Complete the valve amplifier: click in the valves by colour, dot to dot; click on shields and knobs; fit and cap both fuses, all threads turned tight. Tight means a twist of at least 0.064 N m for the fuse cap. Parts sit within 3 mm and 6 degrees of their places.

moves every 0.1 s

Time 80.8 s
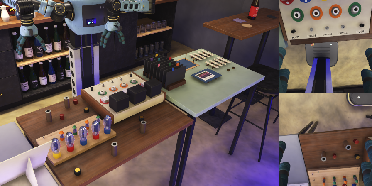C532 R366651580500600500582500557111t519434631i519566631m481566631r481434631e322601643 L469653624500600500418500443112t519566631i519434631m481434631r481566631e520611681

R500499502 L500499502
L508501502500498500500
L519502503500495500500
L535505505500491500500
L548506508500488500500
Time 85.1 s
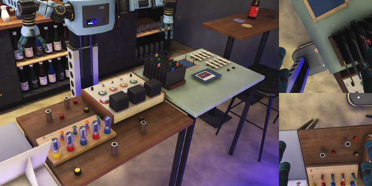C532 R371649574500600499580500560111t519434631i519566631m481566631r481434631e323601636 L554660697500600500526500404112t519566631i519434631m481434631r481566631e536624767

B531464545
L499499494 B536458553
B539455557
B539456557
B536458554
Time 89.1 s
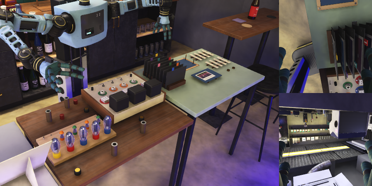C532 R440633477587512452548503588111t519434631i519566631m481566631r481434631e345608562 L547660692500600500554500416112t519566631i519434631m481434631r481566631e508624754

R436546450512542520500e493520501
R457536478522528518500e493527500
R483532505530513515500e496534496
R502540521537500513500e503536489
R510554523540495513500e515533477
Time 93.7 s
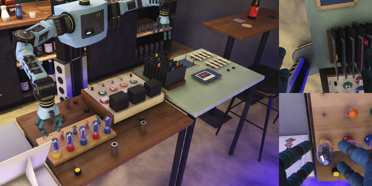C532 R414698478500600500580500561038t519473631i519527631m481527631r481474631e374624540 L547660692500600500554500416112t519566631i519434631m481434631r481566631e507624754

R511517484500497500500
R512528484500496500500
R509534488499496500500
R504533494
R501525498
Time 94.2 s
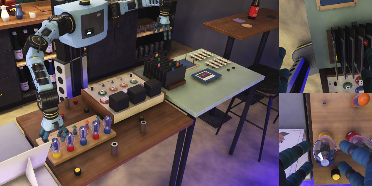C532 R418709472500600501577500564040t519472631i519528631m481528631r481472631e388629538 L548660692500600500554500416112t519566631i519434631m481434631r481566631e507624754

R499514501
hold
hold
hold
Rt500506500i500494500m500494500r500506500
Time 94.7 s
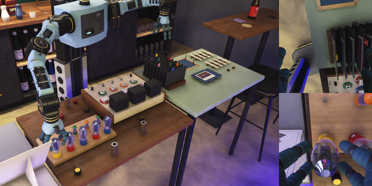C532 R418713472500600500577500564039t519472631i519528631m481528631r481472631e389631538 L547660692500600500554500416112t519566631i519434631m481434631r481566631e507624754

R500500500t500512500i500488500m500488500r500512500
Rt500512500i500488500m500488500r500512500
R500501501t500511500i500489500m500489500r500511500
R499500501t500515493i500477489m500477489r500523489
R499498501t500529481i500457469m500457469r500543469
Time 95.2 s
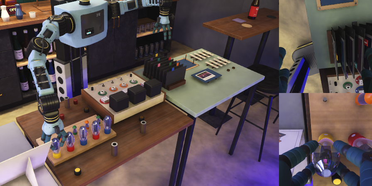C532 R418713472500600500577500564019t519483631i519518631m481518631r481482631e390631538 L547660692500600500554500416112t519566631i519434631m481434631r481566631e507624754

R499488501t500538470i500448448m500448448r500551449
R500473502t499536473i500450451m500450451r500550451
R501452504t498534476i500450451
R504435508i500450452
R508426514t498533477m500450451r500549452
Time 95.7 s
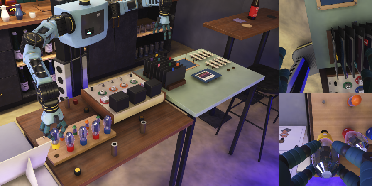C532 R419699472500600500577500564015t520486628i519517630m481517630r481484630e383626538 L547660692500600500554500416112t519566631i519434631m481434631r481566631e507624754

R513423521e478475507
R519426530501500500500
R524431538
R528438546
R531444552
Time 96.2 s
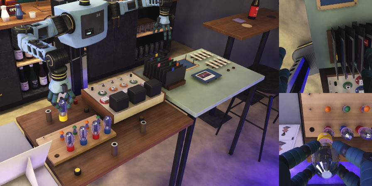C532 R428667487500600500577500564015t520486628i519517630m481517630r481484630e374618541 L547660692500600500554500416112t519566631i519434631m481434631r481566631e508624754

R535450557
R538456560
R541463563
R542469565e512483499
R543476568t498533478i500450451
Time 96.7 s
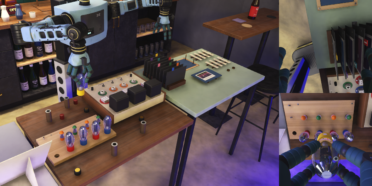C532 R444650513500600499577501564015t520486628i519517630m481517630r481484630e374614542 L547660692500600500554500416112t519566631i519434631m481434631r481566631e508624754

R543481569
R544488570
R545493570e531480498
R545499571e535479499
R545505571e540479501
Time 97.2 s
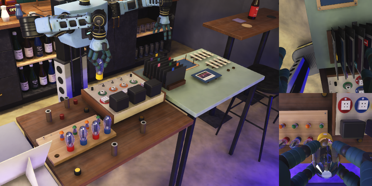C532 R462646543500600499577501564015t520486628i519517630m481517630r481484630e385606541 L547660692500600500554500416112t519566631i519434631m481434631r481566631e508624754

R544511571e544481503
R543518569e549484505
R542525567t497532479i501450451m501450450r501549451e552488507
R541532565e555493509
R538540562e556499511
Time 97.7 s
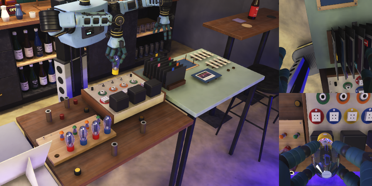C532 R479656571499600499577501564015t520485628i519517630m481517630r481484630e406599544 L548660692500600500554500416112t519566631i519434631m481434631r481566631e507624754

R536547558e556505512
R531556551e554512513
R527561544e550519513
R519560534e541521512
R513553525i501450450m501450450r501549451
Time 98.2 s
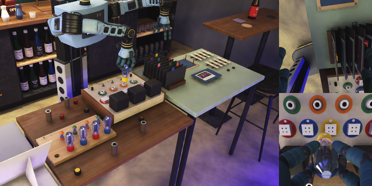C532 R491677589499600499577501564015t520485628i519517630m481517630r481484630e427603551 L548660692500600500554500416112t519566631i519434631m481434631r481566631e507624754

R507536515
hold
hold
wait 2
Rt498532480i501451451m501450450r501549451
hold
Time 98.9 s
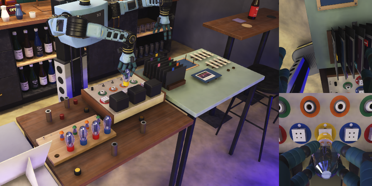C532 R493686593500600500577500564015t520485629i519517630m481517630r481484630e432607552 L548660692500600500554500416112t519566631i519434631m481434631r481566631e507624754

hold
R498500499
Ri501451451m501451450r501549451
Ri501451451m501451450r501549451
Ri501451451m501450450r501549451
Ri501451451m501451450r501549451
Ri501451451m501451450r501549451
Ri501451450m501451449r501549450
R498503499500499499500i501451450m501451449r501549450
R499511498500498498500i501451450m501451449r501549450
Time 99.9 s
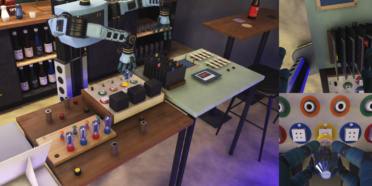C532 R492686593500600500577500564015t520485629i519517630m481517630r481484630e432607552 L548660692500600500554500416112t519566631i519434631m481434631r481566631e507624754

R499517498500498498500i501451450m501451449r501549450
R499518499500499498500i501451450m501451449r501549450
R499516500i501451450m501451449r501549450
R498514500t498532480i501451450m501451449r501549450
R498510500i501451451m501451450r501549450
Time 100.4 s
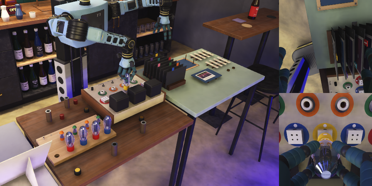C532 R493693593502600500575498566015t520485629i519517630m481517630r481484630e433611552 L548660692500600500554500416112t519566631i519434631m481434631r481566631e507624754

Ri501451451m501451450r501549450
R499503499i501451451m501451450r501549450
Ri501451451m501451450r501549450
Rt497532481i502451451m501451450r501549450
Ri502451450m501451449r502549450
R499502500i502451450m502451449r502549450
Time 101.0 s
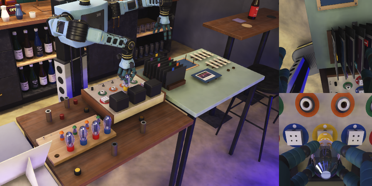C532 R493694593502600501575498566015t519485629i519517630m481517630r481484630e433611551 L548660692500600500554500416112t519566631i519434631m481434631r481566631e507624754

R499505499i502451450m502451449r502549449
R499510499i502451450m502451449r502549449
R499513499i502451450m502451449r502549449
R499516499i502451451m502451450r502549450
R499515499t499535475i500451453m500451452r500549452e504503502
